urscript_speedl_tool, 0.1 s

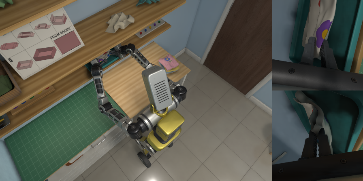R -235 1076 989, -81 52 28, 37 82 -43, 6. L -337 1076 899, -14 51 85, 37 82 -44, 14. Base. Camera 2303, -2 86 50, 100 3 0

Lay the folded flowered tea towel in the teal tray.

speedl(in_tool([0.000, 0.000, 0.000, 0.00, 0.00, 0.00]), a=5) # right
rq_move(213) # right
speedl(in_tool([0.000, 0.000, 0.000, 0.00, 0.00, 0.00]), a=5) # left
rq_move(211) # left
set_base([0.000, 0.000, 0.00])
